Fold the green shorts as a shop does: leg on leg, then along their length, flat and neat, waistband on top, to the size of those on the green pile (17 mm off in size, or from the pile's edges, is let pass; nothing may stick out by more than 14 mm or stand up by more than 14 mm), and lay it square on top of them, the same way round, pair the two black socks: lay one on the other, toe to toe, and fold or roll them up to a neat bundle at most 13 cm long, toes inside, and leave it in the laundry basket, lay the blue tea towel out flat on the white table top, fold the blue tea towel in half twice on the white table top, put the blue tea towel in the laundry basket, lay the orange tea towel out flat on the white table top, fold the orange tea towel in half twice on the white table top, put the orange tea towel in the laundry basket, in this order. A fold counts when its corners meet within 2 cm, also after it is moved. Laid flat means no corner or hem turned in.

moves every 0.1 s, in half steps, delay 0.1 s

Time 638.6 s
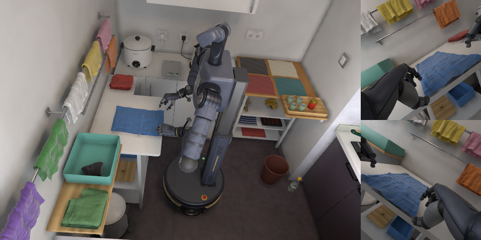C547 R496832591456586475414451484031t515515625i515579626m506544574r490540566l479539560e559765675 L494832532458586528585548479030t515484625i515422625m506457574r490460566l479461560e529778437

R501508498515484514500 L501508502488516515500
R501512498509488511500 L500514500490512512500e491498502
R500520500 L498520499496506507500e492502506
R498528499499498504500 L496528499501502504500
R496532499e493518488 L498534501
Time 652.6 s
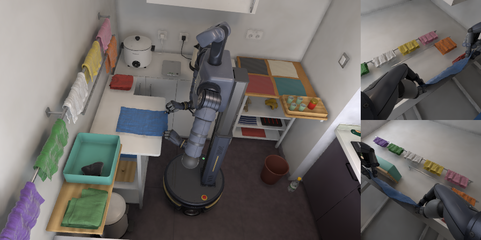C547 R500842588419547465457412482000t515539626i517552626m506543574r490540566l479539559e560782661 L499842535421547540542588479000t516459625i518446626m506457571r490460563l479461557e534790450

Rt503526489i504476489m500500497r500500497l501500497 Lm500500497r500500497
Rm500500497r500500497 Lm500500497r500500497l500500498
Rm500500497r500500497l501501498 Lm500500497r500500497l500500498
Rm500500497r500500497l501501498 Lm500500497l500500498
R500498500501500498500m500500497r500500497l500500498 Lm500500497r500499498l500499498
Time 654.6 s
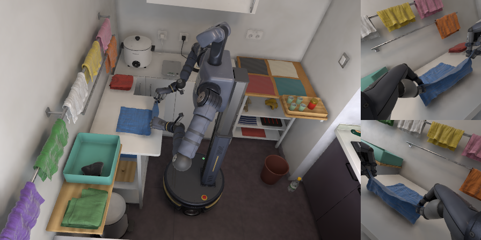C547 R480819590459584464414451483000t514539625i517552626m506545563r490543556l478542551e552760678 L479819537461584539584549477000t514459626i516446626m506455563r490457556l478458551e521771434

R462462504499500473500 L462462504499500473500
R462464502497500472500 L462462502497500472500e451456499
R462466504498500470500 L462466502497500472500e450452501
R460472503500500471500 L462472502498500470500
R459478505500502471500 L462478504500500471500
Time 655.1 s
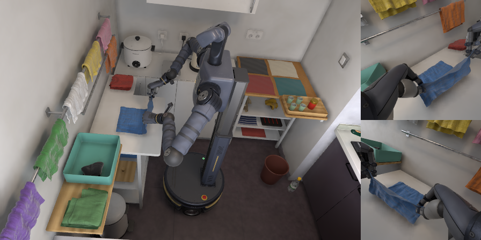C547 R471809590482591463405474483000t514540625i517552626m506545563r490543556l478542551e541751681 L469809537484591538594526477000t514459626i516446626m506455563r490457556l478458551e509760434

R460484503498502470500 L460484503499500473500
R460488503497500472500e448470494 L460488503499500473500
R457492505499500473500e447474489 L459492505498500470500t502485495
R455494506499500473500 L457494505498500470500
R453502504499500473500 L455502504499500473500t502484495i503516494
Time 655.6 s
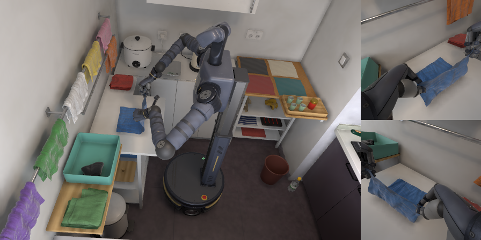C547 R460806591505593463401499484000t513540625i517552626m506545563r490543556l478542551e528744679 L459806538508593537597501477000t514460626i516446626m506455563r490457556l478458551e499751436

R453512504499500475500 L455512504501500475500t502485495
R454522502498500477500 L454522502500500477500
R456528502500500479500 L456528502500500479500
R464526503500500484500 L464526503498500483500e474490526
R474520503499500487500 L474520503499500489500i502515495
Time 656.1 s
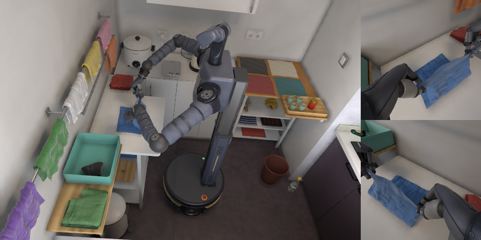C547 R450810592523590462403518483000t513540625i517551626m506545563r490543556l478542551e515743673 L449810539526589537595482476000t515460626i517447626m506455563r490457556l478458551e491746442

R487510501 L487510503
hold
hold
R502500501 L502500499
hold
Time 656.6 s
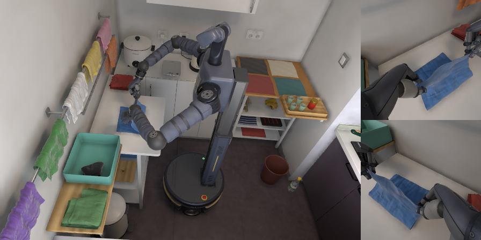C547 R446812592528588462404524483000t513540625i517551626m506545563r490543556l478542551e511744670 L445812540530588536595477476000t515461626i518448626m506455563r490457556l478458551e488745445

hold
hold
R500500500 L502500501
hold
L502500501501500498500
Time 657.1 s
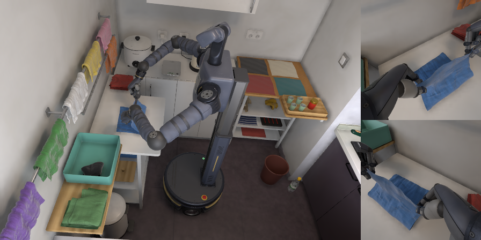C547 R446812592528588462404524483000t513540625i517551626m506545563r490543556l478542551e512744670 L446812540530588536595477477000t515461626i518448626m506455563r490457556l478458551e489745445

L500500500
hold
hold
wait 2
R494504500501502498500 L494504500499500498500
R485508502499502496500 L487510501499500496500
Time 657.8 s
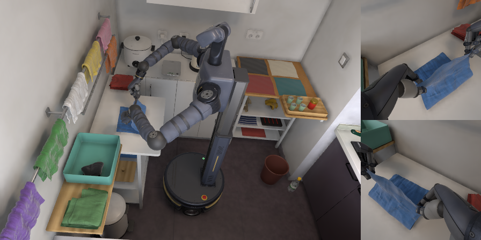C547 R446812592528588462404524483000t513540625i517551626m506545563r490543556l478542551e511744670 L446812540531588536594477477000t515461626i518448626m506455563r490457556l478458551e488745445

R475514501500500492500 L481516501500500494500
R468520502501500490500 L475520501498500491500
R465522501499500489500 L472522503499500489500
R466524501499500489500 L470524502499498489500
R466526501501500490500 L472526503501498488500
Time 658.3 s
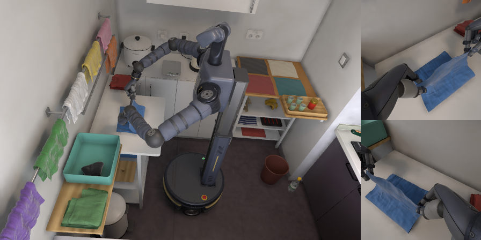C547 R440816593535586462406530484000t513540625i517551626m506545563r490543556l478542551e506747665 L440817540537586535593470477000t515461626i518448626m506455563r490457556l478458551e486746450

R466526501501500490500 L473526501501500488500
R468526502499500489500 L473526501499500489500
R468528502499502489500 L472526503499500489500
R468530504501502488500 L472530503499500489500
R470532502501500488500 L473532501499500487500
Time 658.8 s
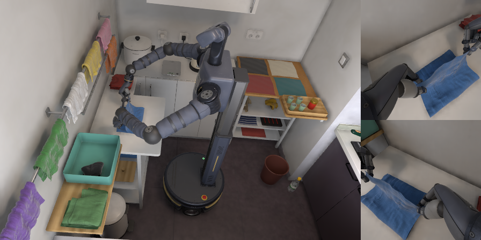C547 R431823593543581461410540483000t511541625i517550625m506545563r490543556l478542551e499751655 L433824540546581536589460477000t515461626i518448626m506455563r490457556l478458551e482750458

R473532501499500487500 L473532501499500487500
R473532501499500487500 L475532501499500487500
R475532501501500488500 L477532502499500489500
R477530502501500490500 L479530502499498489500t501483494i501515494
R481526501500500492500 L483526502498498491500t501484495i501514495
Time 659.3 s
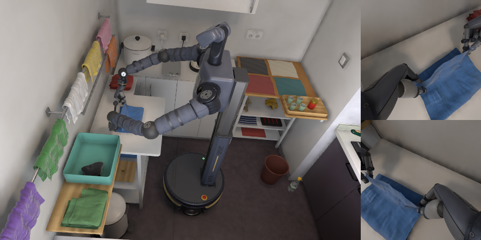C547 R424832593553575461415551483000t511541625i517550625m506545563r490543556l478542551e491756640 L426832541555576535583450477000t515461626i518448626m506455563r490457556l478458551e480756471

R487518501500500494500 L489518501500500494500i500514495
R494508500 L494508498
hold
R500500500502500501500
hold
